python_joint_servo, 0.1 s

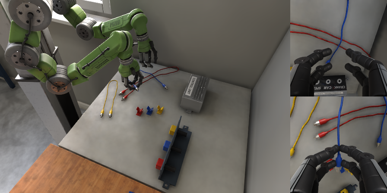R joints -17 -30 43 110 119 150 103, 376 -106 106, 17 5 -98, 82 54 17, 0, tips 19 -5 147, 18 8 147, -18 11 145, -18 -12 145. L joints -16 -29 57 87 139 122 38, 458 80 96, 27 -11 -96, 45 89 3, 28, tips 18 22 147, 18 -22 147, -18 -22 147, -18 22 147. Torso joints 780. Base. Camera 437 -804 773, 0 68 -73, 100 2 1
right.servo_j([-0.300, -0.520, 0.752, 1.926, 2.070, 2.610, 1.792])
right.gripper.move(0.000)
right.move_thumb(0.019, -0.005, 0.147)
right.move_index(0.018, 0.008, 0.147)
right.move_middle(-0.018, 0.011, 0.145)
right.move_ring(-0.018, -0.012, 0.145)
left.servo_j([-0.285, -0.500, 0.992, 1.526, 2.433, 2.133, 0.661])
left.gripper.move(0.028)
left.move_thumb(0.018, 0.022, 0.147)
left.move_index(0.018, -0.022, 0.147)
left.move_middle(-0.018, -0.022, 0.147)
left.move_ring(-0.018, 0.022, 0.147)
torso.move(0.780)
base.move(0.000, 0.000, 0.000)

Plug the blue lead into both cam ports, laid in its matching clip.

right.servo_j([-0.256, -0.703, 0.779, 2.118, 2.092, 2.575, 1.820])
right.move_thumb(0.019, 0.034, 0.116)
right.move_index(0.018, -0.043, 0.100)
right.move_middle(-0.018, -0.037, 0.105)
right.move_ring(-0.018, 0.036, 0.105)
left.servo_j([-0.335, -0.362, 0.936, 1.408, 2.518, 2.042, 0.557])
left.move_ring(-0.018, 0.023, 0.147)
torso.move(0.781)
